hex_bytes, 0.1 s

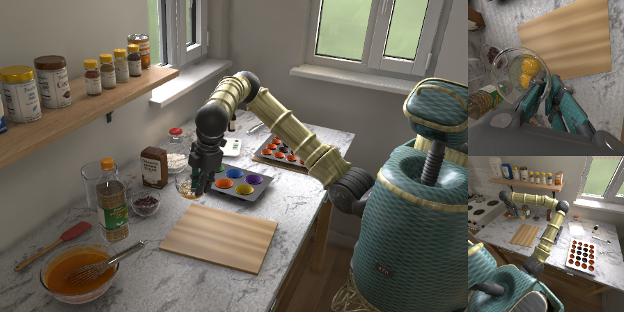R -69 686 1064, -13 98 16, 63 20 -75, 10. Base. Camera 913, 2 48 88, 100 -4 0

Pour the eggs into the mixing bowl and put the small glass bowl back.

7C78018037F9809829FFF800800800
